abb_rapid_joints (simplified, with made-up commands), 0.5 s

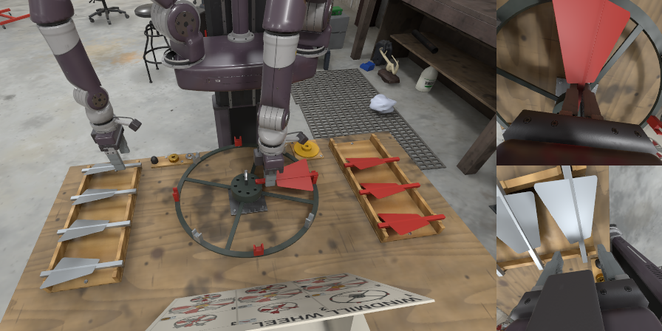R joints 60 30 46 105 -18 0 49, 199 -428 83, 0 1 -100, -100 1 0, 68. L joints -29 43 30 99 1 7 -62, 363 18 78, 1 -1 -100, 100 0 1, 11. Torso joints 872. Base. Camera 876 -111 672, -70 9 -71, 15 99 -2
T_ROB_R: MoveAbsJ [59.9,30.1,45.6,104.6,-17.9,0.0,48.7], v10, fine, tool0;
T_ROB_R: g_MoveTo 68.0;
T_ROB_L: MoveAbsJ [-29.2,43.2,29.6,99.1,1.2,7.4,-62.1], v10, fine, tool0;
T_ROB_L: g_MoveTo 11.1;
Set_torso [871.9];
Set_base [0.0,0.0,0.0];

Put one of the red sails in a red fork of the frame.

T_ROB_L: MoveAbsJ [-29.2,43.2,29.6,99.2,0.2,7.4,-61.1], v10, fine, tool0;
T_ROB_L: g_MoveTo 24.3;
Set_base [0.0,0.1,0.0];
